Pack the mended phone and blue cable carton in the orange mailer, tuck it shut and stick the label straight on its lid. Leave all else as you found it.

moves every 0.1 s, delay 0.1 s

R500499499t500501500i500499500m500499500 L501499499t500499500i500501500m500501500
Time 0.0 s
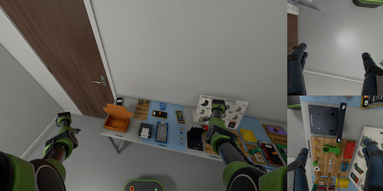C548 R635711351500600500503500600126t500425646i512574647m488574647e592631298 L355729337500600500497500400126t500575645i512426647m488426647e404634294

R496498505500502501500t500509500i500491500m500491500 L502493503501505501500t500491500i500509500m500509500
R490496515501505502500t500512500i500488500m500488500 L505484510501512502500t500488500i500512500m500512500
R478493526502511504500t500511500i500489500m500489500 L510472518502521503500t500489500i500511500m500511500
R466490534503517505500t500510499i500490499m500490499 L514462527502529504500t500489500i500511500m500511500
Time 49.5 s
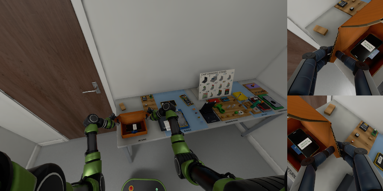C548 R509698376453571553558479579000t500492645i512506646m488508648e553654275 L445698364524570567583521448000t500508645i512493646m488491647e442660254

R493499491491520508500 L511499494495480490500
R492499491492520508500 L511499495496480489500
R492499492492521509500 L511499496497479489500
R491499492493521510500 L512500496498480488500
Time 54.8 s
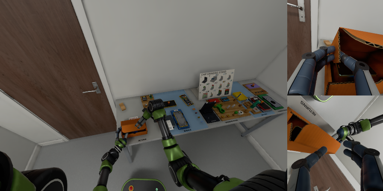C547 R491682345447579469474450417038t500472646i512527646m488527647e544655271 L457712351498502600600492502000t500509645i512492646m488493647e447659227

R481523512530464472500
R483523511527467475500
R488523508520476481500
R493521504513485488500
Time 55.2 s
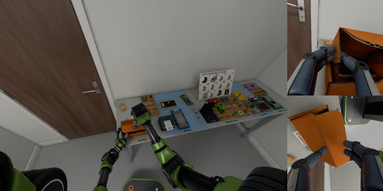C547 R484692351493599490510491401038t500472646i512527646m488527647e536654269 L457712351498502600600492502000t500509645i512493646m488493647e447659227

R497514501506493495500
hold
R501503499
Rm500499500
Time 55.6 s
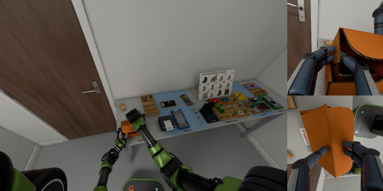C547 R483696352501600498519498402038t500472646i512527646m488528647e536654268 L457712351498502600600492502000t500509645i512493646m488493647e447659227

hold
R501500499
Li500505499m500508497
Lt500495498i500502500m500504499
L501499499t500501500i500500499m500500501
L501499498t500502500i500499500m500498500
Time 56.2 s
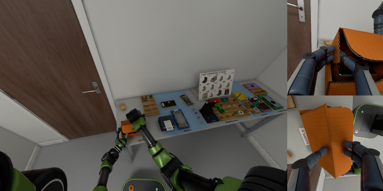C547 R483697352500600498518497402038t500472646i512527646m488527647e536655267 L457712351498502600600492502000t500509645i512492646m488493647e447659227

L501499497t500503500i500497500m500497500
L502499492t500503500i500496500m500496499
L504499484499500500500t500508500i500491500m500491499
L506498470496499501500t500516500i500483500m500482498
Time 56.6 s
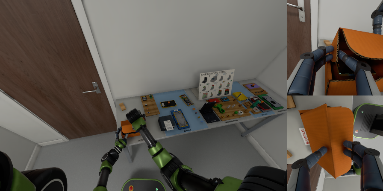C547 R483697352500600498518497402038t500472646i512527646m488527647e536655267 L457712349499502600600492502008t500513646i512488646m488487647e447659226

L508496456491499502500t500515500i500484500m500480498
L504489446485497504500i500490501m500487500
L497478443480494505500m500496501
L492464461480493503500i500499500m500502501
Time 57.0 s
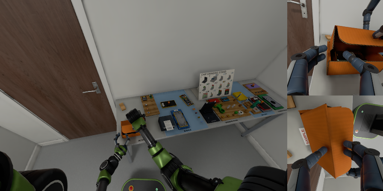C547 R483697352500600497518497402038t500472646i512527646m488527647e536655267 L459710332495518598600497505040t500528646i512472647m488469646e447652204

L491451490483493498500
L493448523486496494500
L495455545486498492500
L495469559484500492500
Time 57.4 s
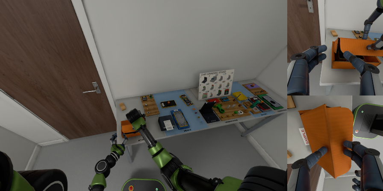C547 R483696353500600498518498402038t500472646i512527646m488527647e536655268 L456695333491535593599495511040t500529646i512472646m488472647e447647197

L494484565480502492500
L494498566477505492500
L495510566475508491500
L499519564473513490500
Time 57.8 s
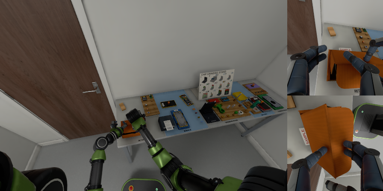C547 R483696352500600498518497402038t500472646i512527646m488528647e536654268 L454691355499556583599488510040t500529646i512472646m488472647e448657217

L503525562472516489500
L508531555470518489500
L512536547468517490500
L517537536468515491500
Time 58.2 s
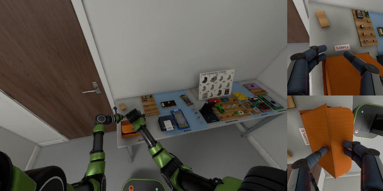C548 R483697352501600498518497402038t500472646i512527646m488528647e536654267 L456701375521580557597477497040t500529646i512472646m488472647e444660254

L522535524469512492500
Rm500498500 L525533514472510493500
L525531504480507495500
L523530498488504497500
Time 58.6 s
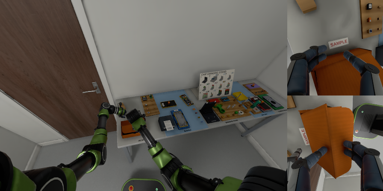C548 R483697352501600498519497402038t500472646i512527646m488528647e536655266 L464714383535591521594466493040t500529646i512472646m488472647e439650286

L518526492495502499500
L512519490
Rm500498500 L506511491
L503504495
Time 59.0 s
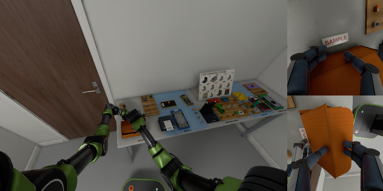C548 R483696352500600498518498402038t500472646i512527646m488527647e536655266 L470723381537592514593463493040t500529646i512472646m488472647e440645295

hold
hold
hold
Rm500498499
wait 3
R501501499505500501500
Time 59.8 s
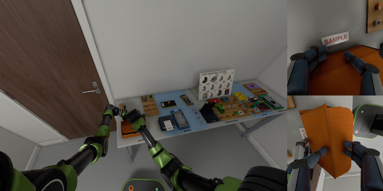C548 R483696352500600498518497402038t500472646i512527646m488527646e536655267 L470724380537592514593464493040t500529646i512472646m488472647e441646294

R501503498510500502500
R501507496515500503500 L501498499
R502508495519500503500
R502510495521500504500
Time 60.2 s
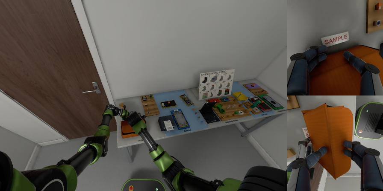C548 R483698351498600509518509402038t500472646i512527646m488526646e540657260 L470724380537592514593464493040t500529646i512472646m488472647e441646294

R502511496523500504500
R502514497523500504500m500499501
R501516497523500504500
R501519498522500504500
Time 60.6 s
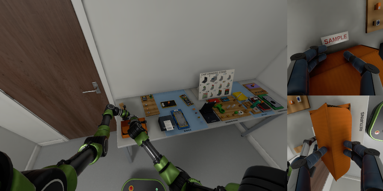C547 R483701351495595532517532407038t500472646i512527646m488527646e546659252 L470724381537592514593464493040t500529646i512472646m488472647e441646295

R501520498520500504500
R500522497514499503500
R500522495
R501517495498500500500
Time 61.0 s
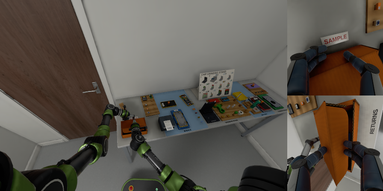C547 R483707351491585552515553417038t500472646i512527646m488527647e551660245 L470724381537592514593464493040t500529646i512472646m488472647e440646295

R501511495490500498500i500499500
R501506496483500497500
R501507496480500496500m500496499
R501509495480500496500
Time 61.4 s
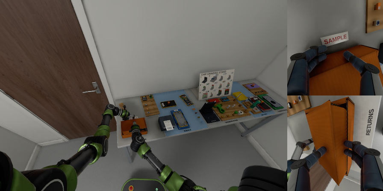C547 R483712349492589546516546413040t500471646i512528647m488528647e550660246 L470724381537592514593464493040t500529646i512472646m488472647e440646295

R501512495482500496500m500500499
R501512495486500497500t500502499m500501500
R501512496489500498500m500502500
R501509497
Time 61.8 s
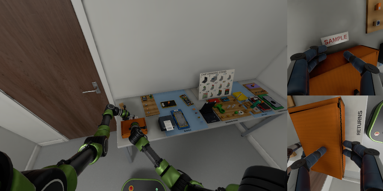C548 R484715347496597526517526405039t500470646i512527646m488526646e546659251 L470724380537592514593464493040t500529646i512472646m488472647e441646294

hold
Rt500503500
hold
Rt500503500
R500498499 L500498499t500495500i500504500m500504500
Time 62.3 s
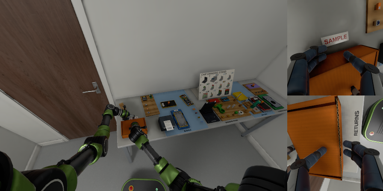C548 R484718347497598521518521404039t500471645i512527646m488527646e545659253 L470724381537592514593464493040t500529646i512472646m488472647e441646294

R500488499 L497490501i500505500m500510500
R502475499499501501500t500503500 L493479502t500495500m500505500
R509466499499507507500t500500501 L486465500500498503500t500495500i500505500m500505500
R518466498498515513500t500499500 L482458493501496506500t500495500i500505500m500504500
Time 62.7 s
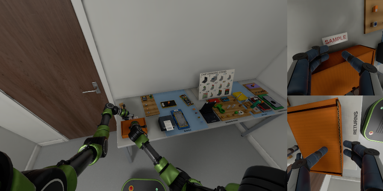C548 R484713347496598520517520404036t500474645i512527646m488527646e545659252 L468719381537592514593464493029t500524646i512477646m488478647e440646293

R526477497497522519500t500498500 L480462478502492513500
R530488497496526522500 L480470463504488518500t500496499m500503499
R533497496495528523500 L479479453504485521500t500498500m500501500
R534499497495529524500 L478484451505485521500t500499500i500501500
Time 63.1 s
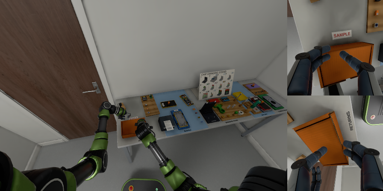C548 R494705346476595519482515403038t500472645i512527646m488527646e552660246 L460707371517596521598482505019t500518645i512481646m488482646e442656273

R534500497495530525500 L480488458504487517500t500501500
R533500497496530525500 L485491467503490513500t500501500
R533501497496529524500 L491495481502494508500
R533500497496529524500 L496498491
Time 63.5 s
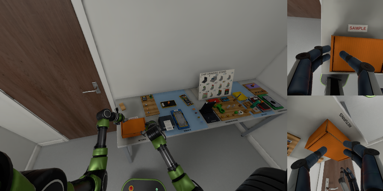C547 R503705346458587525450501413038t500472645i512527646m488527646e556661240 L453703360498597526599498517020t500519645i512482646m488482647e444659259

R533501496495529524500 L499499497
R532500496495530524500
R532501495495530524500
R532500495496529525500
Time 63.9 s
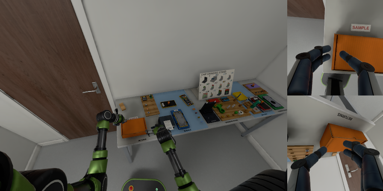C548 R515705345445575538426478437038t500472645i512527646m488527646e559660231 L453703359495596526598500518020t500519645i512482646m488482647e444660255

R532501495496529525500
R532500496496529525500
R531500496495530524500
R531501495495529524500
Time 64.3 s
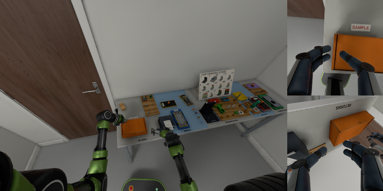C547 R526705344441559555419451467038t500472645i512527646m488527646e559659223 L453703359495596526598500518020t500519645i512482646m488482647e444660256

R530501495495529524500
R531501495495529524500
R530500496495530525500
R530500496495529525500
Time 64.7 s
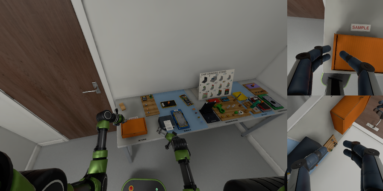C547 R538705343450545574434425501038t500472645i512527646m488527646e556657216 L453703359495596526598500518020t500519645i512482646m488482647e444660256

R530500496495529525500
R530500496495529524500
R530500496495529524500
R528499496496529524500
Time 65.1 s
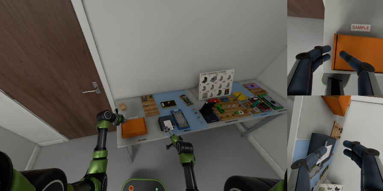C547 R549705342466537587465410525038t500472645i512527646m488527646e552656213 L453703359495596526598500518020t500519645i512482646m488482647e444660256

R524500496496525520500
R519500497497519516500
R512500498498511509500
hold
